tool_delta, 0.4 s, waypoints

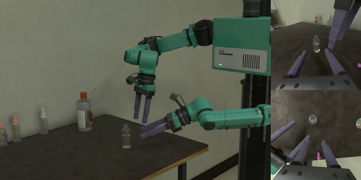R 11 431 1342, -16 99 -2, -61 -8 79, 42. L 22 463 1272, -92 39 5, 6 0 100, 65. Camera 523, 0 23 97, 100 2 0

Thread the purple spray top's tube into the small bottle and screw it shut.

R442519511502448483500 L503504511501500500495
